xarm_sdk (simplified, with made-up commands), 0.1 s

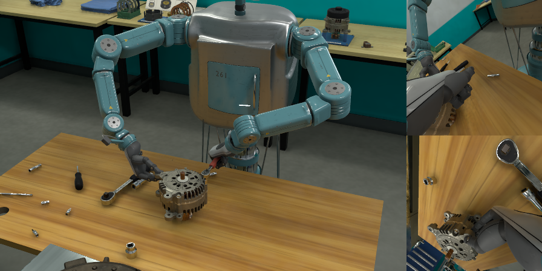R 562 -97 129, 20 98 0, 1 0 -100, 2, tips 22 38 123, 18 59 126, 4 50 121. L 438 76 97, -12 8 -99, 12 99 7, 0, tips 54 -100 78, 24 -43 56, 5 -40 53. Base. Camera 1671 512 958, -81 -33 -48, -38 93 -1
right.set_servo_cartesian([562.0, -96.9, 129.2, -89.9, -0.5, -11.4])
right.set_gripper_position(16)
right.move_thumb(21.5, 37.6, 122.9)
right.move_index(18.2, 59.3, 125.9)
right.move_middle(4.2, 49.6, 121.3)
left.set_servo_cartesian([437.6, 76.1, 97.0, 176.0, -7.3, 173.9])
left.set_gripper_position(0)
left.move_thumb(54.4, -99.6, 77.9)
left.move_index(23.7, -43.4, 56.3)
left.move_middle(5.1, -40.0, 53.3)
base.move(0.0, 0.0, 0.0)

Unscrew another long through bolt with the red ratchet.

right.set_servo_cartesian([561.7, -94.2, 127.3, -89.7, -0.1, -11.1])
right.set_gripper_position(0)
right.move_thumb(22.2, 65.3, 109.0)
right.move_index(19.1, 35.0, 115.6)
right.move_middle(4.3, 49.9, 121.6)
left.set_servo_cartesian([457.3, 127.7, 96.1, 176.0, -8.4, 147.4])
left.move_thumb(54.3, -99.6, 78.0)
left.move_index(23.5, -47.8, 54.9)
left.move_middle(4.7, -45.7, 52.3)
